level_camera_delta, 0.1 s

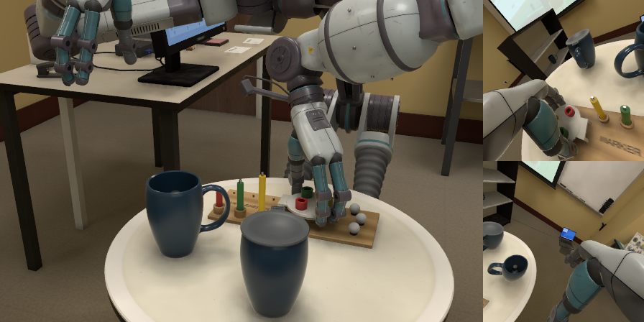R -219 194 845, 0 100 0, -38 0 -93, 119, tips 21 -13 152, 30 130 154, 6 130 155. L 127 433 831, 1 100 1, -40 -1 92, 83, tips 22 -7 154, 34 -111 155, 9 -110 154. Camera 474, 0 40 92, 100 -1 0

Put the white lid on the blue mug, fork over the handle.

R500500500 L500497500500500500485t501488500i499506500m500507499
